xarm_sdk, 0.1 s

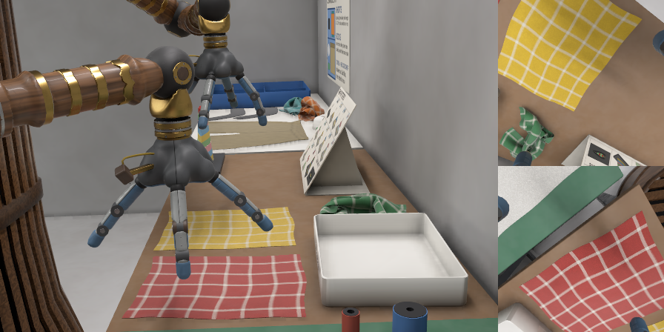R 420 -331 159, 0 0 -100, -17 99 0, 195, tips 0 -110 179, 143 0 160, 0 109 179, -144 0 159. L 440 200 270, 0 1 -100, -98 18 0, 195, tips 0 110 179, 146 0 157, 0 -110 179, -146 0 158. Base. Camera 589 -1220 522, -6 97 -26, 100 5 -4
right.set_servo_cartesian([419.9, -330.7, 159.4, -179.8, 0.2, -170.2])
right.set_gripper_position(850)
right.move_thumb(0.0, -109.8, 178.8)
right.move_index(143.5, 0.1, 159.7)
right.move_middle(0.2, 109.3, 179.0)
right.move_ring(-144.2, 0.2, 159.0)
left.set_servo_cartesian([439.9, 199.9, 269.9, -179.9, 0.4, -100.5])
left.set_gripper_position(850)
left.move_thumb(0.0, 109.8, 178.8)
left.move_index(146.0, -0.2, 157.4)
left.move_middle(0.0, -109.5, 179.0)
left.move_ring(-146.0, 0.4, 157.6)
base.move(0.0, 0.0, 0.0)

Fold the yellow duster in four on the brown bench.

right.set_servo_cartesian([419.1, -328.2, 158.8, -179.8, 0.2, -170.2])
right.set_gripper_position(773)
right.move_thumb(0.0, -96.4, 179.0)
right.move_index(145.4, 0.1, 157.7)
right.move_middle(0.2, 98.5, 179.0)
right.move_ring(-145.7, 0.2, 157.2)
left.set_servo_cartesian([440.5, 199.5, 268.9, -179.9, 0.4, -100.2])
left.set_gripper_position(787)
left.move_thumb(0.0, 98.4, 178.8)
left.move_index(146.0, -0.2, 157.5)
left.move_middle(0.0, -99.2, 179.1)
left.move_ring(-145.7, 0.4, 158.0)
base.move(0.0, -0.1, 0.0)
